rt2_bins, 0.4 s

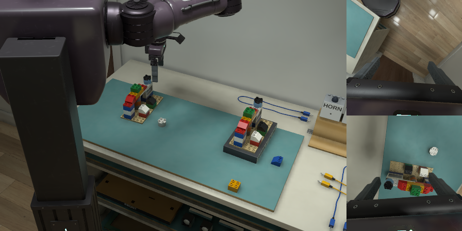R 430 -280 182, 1 0 -100, -98 20 -1, 110. L 432 353 456, 0 0 -100, 0 100 0, 110. Base. Camera -922 -262 991, 80 -5 -60, -5 -100 1

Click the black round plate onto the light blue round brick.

0 68 92 136 128 128 128 0 128 127 128 128 128 128 0 128 128 128
